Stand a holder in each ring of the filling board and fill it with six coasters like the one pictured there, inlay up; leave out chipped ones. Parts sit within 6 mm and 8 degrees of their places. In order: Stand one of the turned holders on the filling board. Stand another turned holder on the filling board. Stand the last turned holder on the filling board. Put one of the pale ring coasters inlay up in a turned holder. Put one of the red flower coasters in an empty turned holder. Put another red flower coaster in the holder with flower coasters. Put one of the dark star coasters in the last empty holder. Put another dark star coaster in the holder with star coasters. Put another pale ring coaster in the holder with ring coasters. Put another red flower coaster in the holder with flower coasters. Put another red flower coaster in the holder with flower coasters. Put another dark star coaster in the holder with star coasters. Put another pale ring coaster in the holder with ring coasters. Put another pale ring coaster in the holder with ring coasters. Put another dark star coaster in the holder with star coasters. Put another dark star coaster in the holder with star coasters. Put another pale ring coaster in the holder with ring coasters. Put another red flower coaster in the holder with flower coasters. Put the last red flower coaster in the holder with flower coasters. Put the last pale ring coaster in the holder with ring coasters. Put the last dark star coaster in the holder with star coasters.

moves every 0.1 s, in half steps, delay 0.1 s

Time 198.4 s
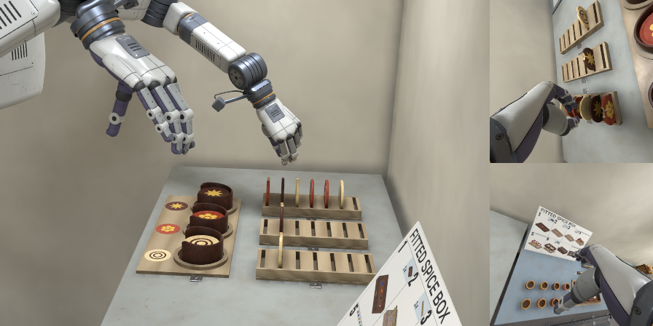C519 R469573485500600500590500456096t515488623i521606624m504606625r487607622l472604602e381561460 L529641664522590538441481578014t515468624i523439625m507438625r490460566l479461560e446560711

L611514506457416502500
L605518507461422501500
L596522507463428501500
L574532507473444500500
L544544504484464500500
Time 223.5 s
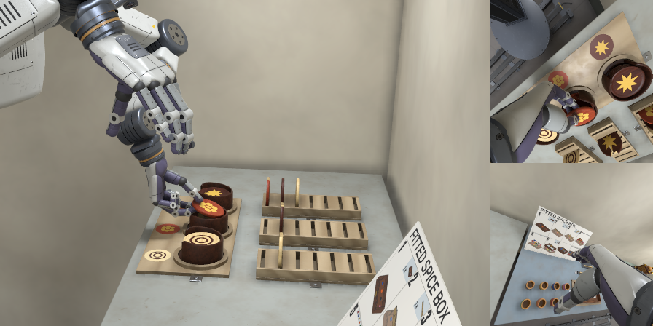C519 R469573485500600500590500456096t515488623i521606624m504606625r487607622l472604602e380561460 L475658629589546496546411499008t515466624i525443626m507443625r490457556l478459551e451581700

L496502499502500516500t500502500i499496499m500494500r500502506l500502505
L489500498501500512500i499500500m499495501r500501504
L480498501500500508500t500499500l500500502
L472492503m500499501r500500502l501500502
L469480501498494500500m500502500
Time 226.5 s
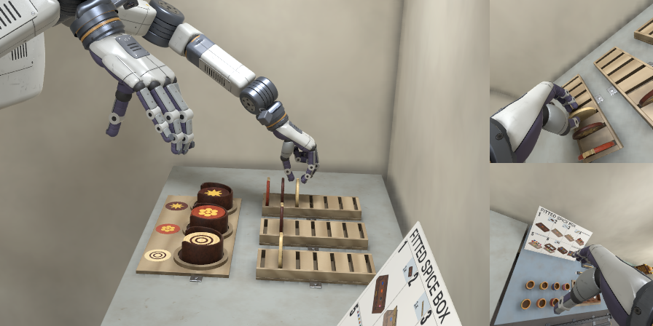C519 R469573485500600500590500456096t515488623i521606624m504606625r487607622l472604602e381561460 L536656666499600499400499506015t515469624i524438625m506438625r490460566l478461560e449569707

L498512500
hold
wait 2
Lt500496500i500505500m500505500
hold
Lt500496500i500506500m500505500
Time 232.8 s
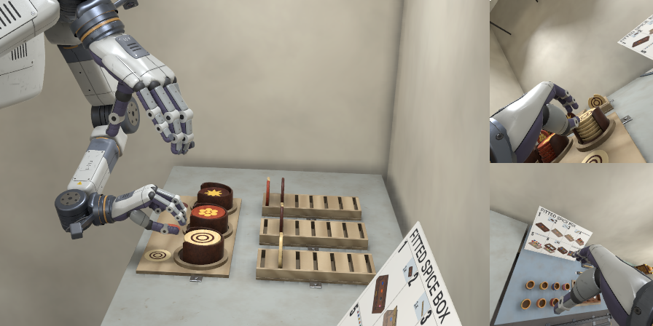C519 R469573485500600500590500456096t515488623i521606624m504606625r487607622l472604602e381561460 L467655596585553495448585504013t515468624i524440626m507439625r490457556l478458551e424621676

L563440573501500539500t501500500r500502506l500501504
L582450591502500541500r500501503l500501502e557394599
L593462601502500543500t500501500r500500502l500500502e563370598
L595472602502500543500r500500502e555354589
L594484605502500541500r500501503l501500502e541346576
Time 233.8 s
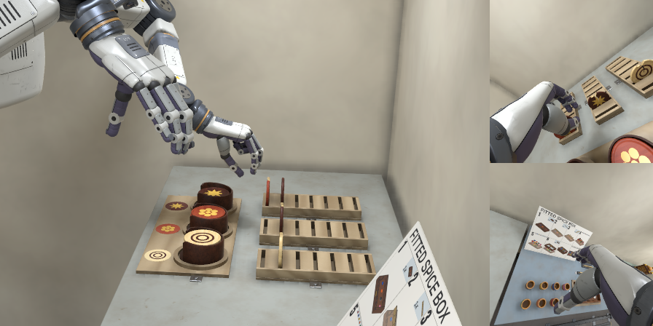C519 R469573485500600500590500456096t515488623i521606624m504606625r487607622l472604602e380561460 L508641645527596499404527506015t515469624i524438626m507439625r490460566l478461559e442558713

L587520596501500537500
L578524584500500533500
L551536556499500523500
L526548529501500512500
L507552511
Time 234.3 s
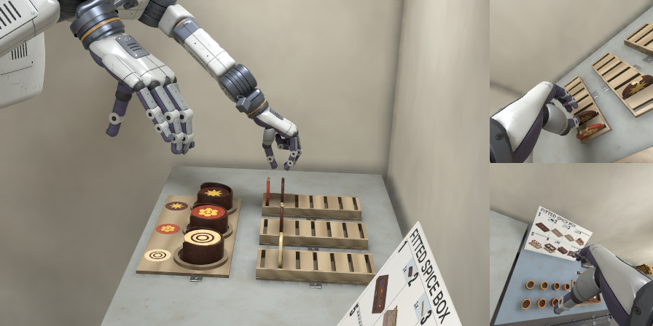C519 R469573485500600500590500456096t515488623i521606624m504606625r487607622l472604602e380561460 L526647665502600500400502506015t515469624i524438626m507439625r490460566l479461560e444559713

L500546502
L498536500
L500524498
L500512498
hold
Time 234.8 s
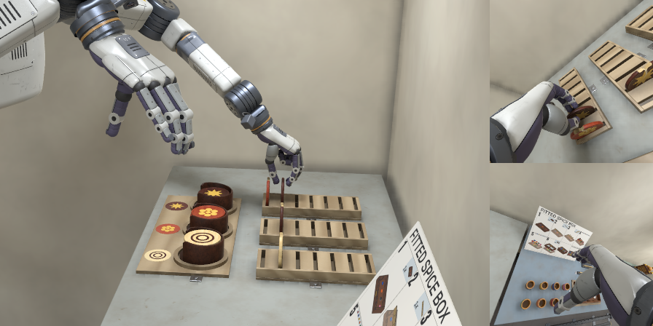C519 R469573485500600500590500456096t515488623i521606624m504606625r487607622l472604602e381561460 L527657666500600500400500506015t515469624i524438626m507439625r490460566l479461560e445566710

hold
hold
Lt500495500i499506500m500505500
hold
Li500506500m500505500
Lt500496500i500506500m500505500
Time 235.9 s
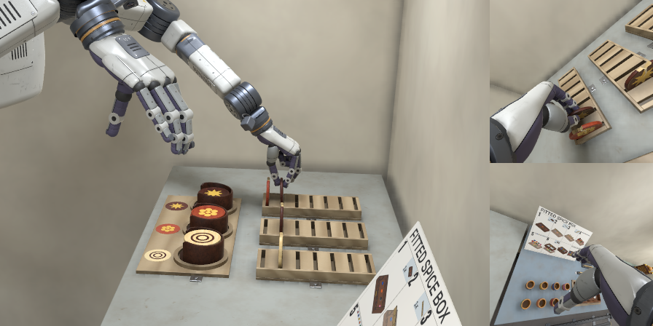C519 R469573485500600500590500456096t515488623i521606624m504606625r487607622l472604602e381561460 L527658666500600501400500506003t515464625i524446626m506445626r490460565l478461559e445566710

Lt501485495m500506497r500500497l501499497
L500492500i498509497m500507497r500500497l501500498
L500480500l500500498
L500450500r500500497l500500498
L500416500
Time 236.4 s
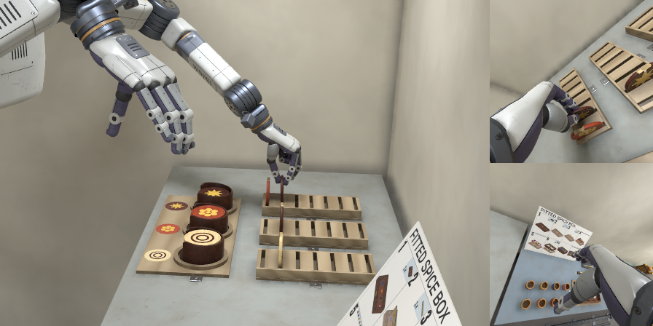C519 R469573485500600500590500456096t515488623i521606624m504606625r487607622l472604602e381561460 L527655666500600500400500506002t515463624i524446626m507446625r490460561l479460555e445565710

L494402499504508501500t502485495r500499497l500499498
L484408496512522499500
L469434493526542498500
L454468491543562498500r500499499l500499498
L444494489551576498500
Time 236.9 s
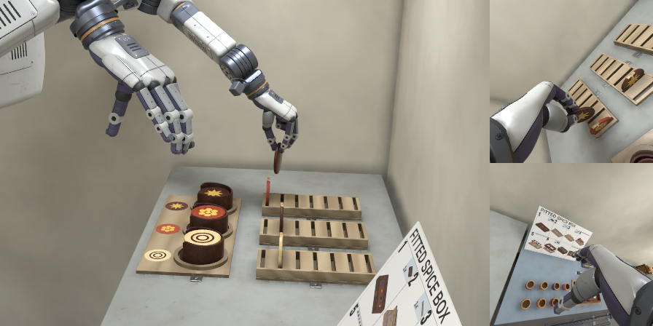C519 R469573485500600500590500456096t515488623i521606624m504606625r487607622l472604602e381561460 L523634666503599514404499527002t515463624i524446626m507445625r490459558l479459553e442550715

L437504489555584497500
L438506491555584497500r499499499
L434508491557586496500
L435508493557586496500
L435508495555584497500
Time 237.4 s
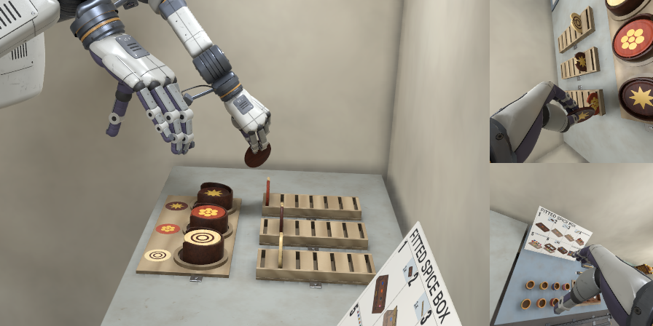C519 R469573485500600500590500456096t515488623i521606624m504606625r487607622l472604602e381561460 L507635664531582548445474580002t515463624i524446626m507445625r490458556l478458551e440543716

L435508495555584497500
L435508497555584497500
L438512499555582497500
L440518500555580497500
L443524502553578497500
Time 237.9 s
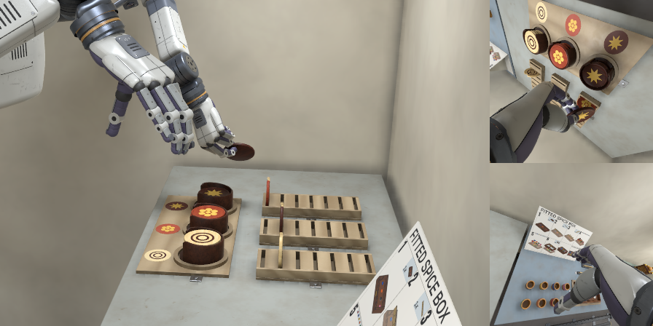C519 R469573485500600500590500456096t515488623i521606624m504606625r487607622l472604602e381561460 L492636663571555544506433574002t515463624i524446626m507445625r490458556l478458551e439538716

L445530503551578498500
L448532505549576498500
L451534504549572498500
L460538504543564498500
L470548503536554497500
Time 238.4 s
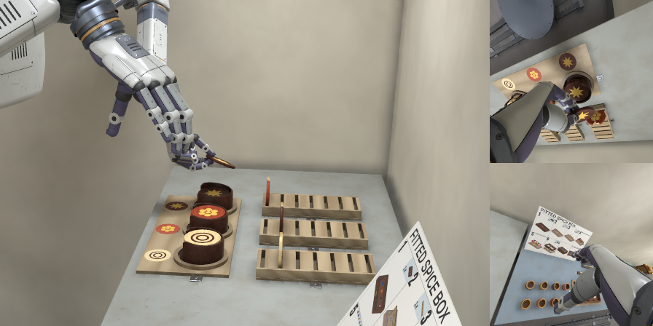C519 R469573485500600500590500456096t515488623i521606624m504606625r487607622l472604602e381561460 L480643663591540509538410522002t515463624i524446626m507445625r490458556l478458551e440540715

L484550504526538498500
L495542503516524500500
L500526502506512501500
L500512500
L500502500500500500500
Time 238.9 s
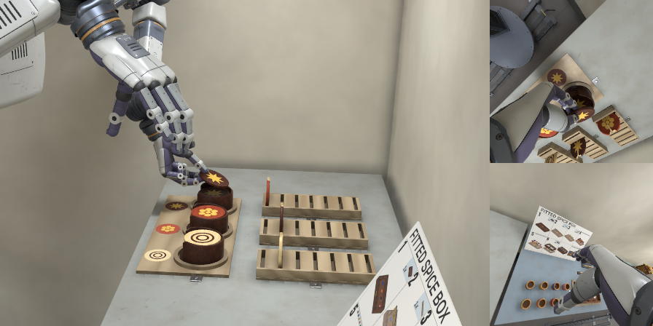C519 R469573485500600500590500456096t515488623i521606624m504606625r487607622l472604602e380561460 L477653663592539491539408497002t515463624i524446626m507445625r490458556l478458551e440550716

hold
hold
L500506500
L500512500498498499500
L500518500
L502518500
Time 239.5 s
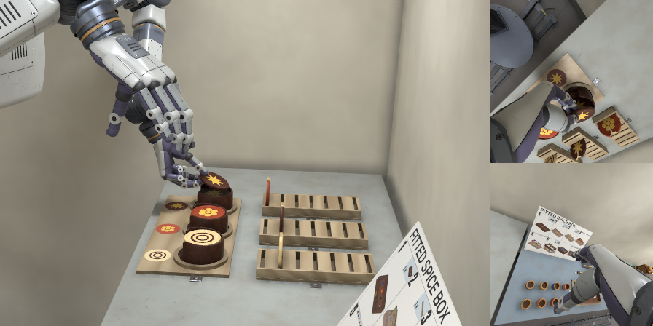C519 R469573485500600500590500456096t515488623i521606624m504606625r487607622l472604602e380561460 L477655663592538492538408498002t515463624i524446626m507445625r490458556l478458551e439552716

L504512499
L504508499
hold
hold
hold
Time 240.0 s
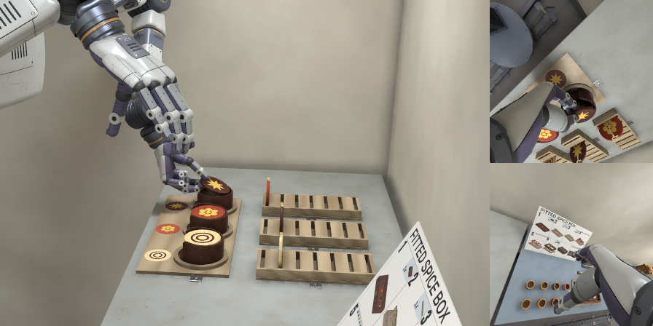C519 R469573485500600500590500456096t515488623i521606624m504606625r487607622l472604602e381561460 L477657663592538492538408498002t515463624i524446626m507445625r490458556l478458551e439555716

L500500500499500502500t501493498i499504499m499504498
L500500500499500506500t500499500i500501500m500501500
L502502500500500510500t500502500i500498500m500498500
L502502500501500514500t500504500i500495500m500496500
L502504501502500516500t500506499i500491499m500493499r500501502l500501501
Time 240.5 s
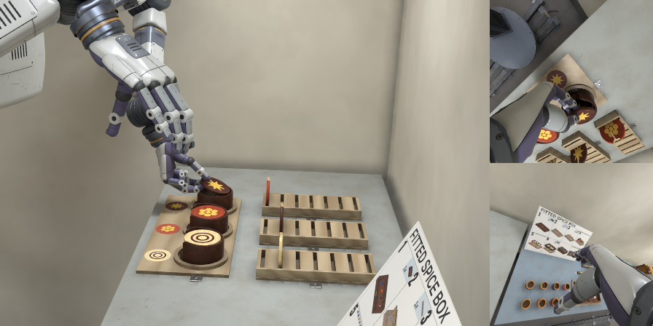C519 R469573485500600500590500456096t515488623i521606624m504606625r487607622l472604602e381561460 L477658663590543492543410498005t515465625i524445626m507444626r490458556l478458551e439554716

L500502500502500516500t500505500i500493499l501503503
L498502500501500514500t500501500i500497499m500495500r500501506l501502505
L496502499501500514500r500501504
L488502501500500510500l500500502
L478500501m499498501r500500502l500500502
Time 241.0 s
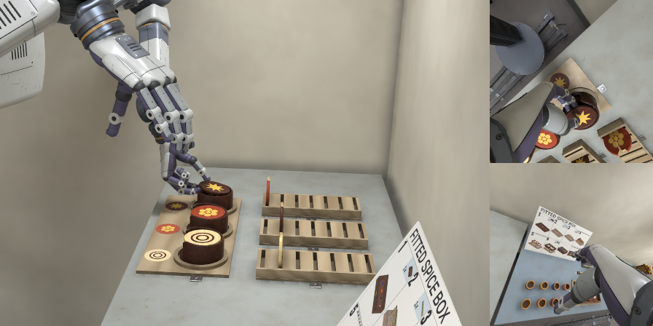C519 R469573485500600500590500456096t515488623i521606624m504606625r487607622l472604602e381561460 L477659663583555492555416497016t515469624i524438625m507438625r490460562l479461556e440552716

L472492503m499500500r500500502
L472482503m500501500r500500502
L476476502r500500502l501500502
L484478502r500500502
L492486500r500500502
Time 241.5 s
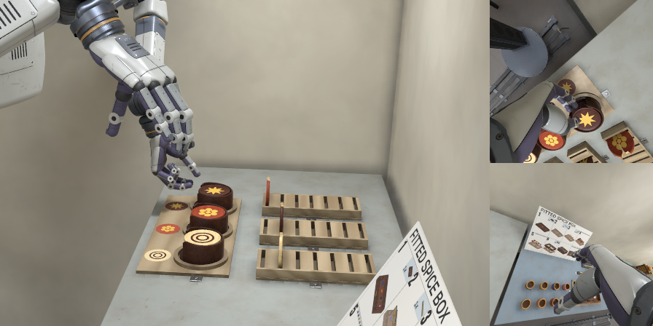C519 R469573485500600500590500456096t515488623i521606624m504606625r487607622l472604602e381561460 L470655663583556492556417497015t515468624i524438625m506438625r490460565l479461558e440547716

Ll500500501
hold
hold
L499496513t500512500i500488500m500488500
L494490526t500515500i500485500m500485500
L486484543e496446499
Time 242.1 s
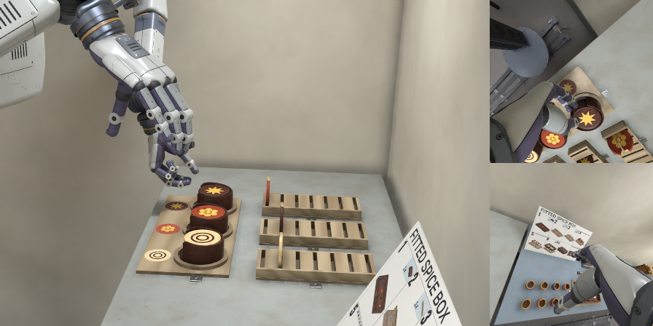C519 R469573485500600500590500456096t515488623i521606624m504606625r487607622l472604602e380561460 L469654664583556492555417497020t515471624i524436625m506435625r490460566l479461560e440545715

L481478556
L479474565
L477474567
L479476567
L480476569
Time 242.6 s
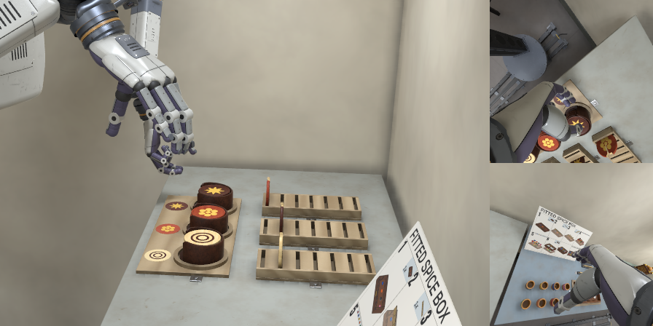C519 R469573485500600500590500456096t515488623i521606624m504606625r487607622l472604602e381561460 L465648678583556492556417497045t515483624i524423625m506423625r490460566l479461560e439528714

L479476567
L481476564
L485482549
L490488533
L494494518
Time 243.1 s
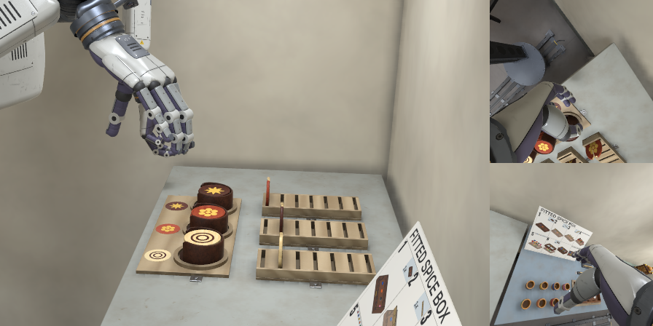C519 R469573485500600500590500456096t515488623i521606624m504606625r487607622l472604602e381561460 L459642695583556492556417497045t515483624i524423625m506423625r490460566l479461560e431515713

hold
hold
hold
hold
hold
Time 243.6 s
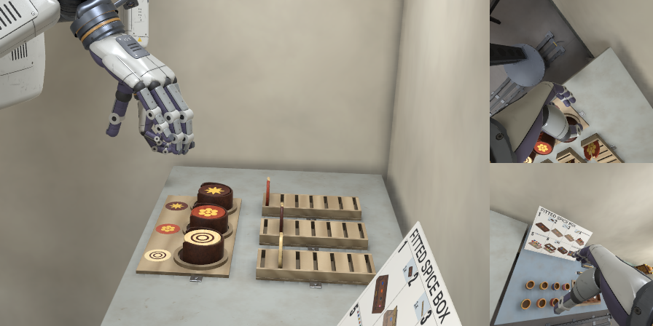C519 R469573485500600500590500456096t515488623i521606624m504606625r487607622l472604602e381561460 L459642697583556492556417497045t515483624i524423625m506423625r490460566l479461560e430515713

hold
hold
hold
hold
hold
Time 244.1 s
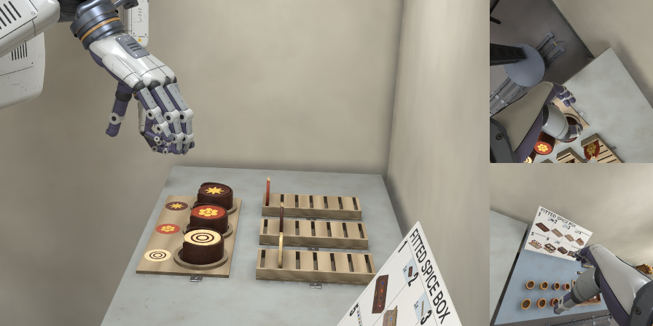C519 R469573485500600500590500456096t515488623i521606624m504606625r487607622l472604602e381561460 L459642696583556492556417497045t515483624i524423625m506423625r490460566l479461560e430515713

done
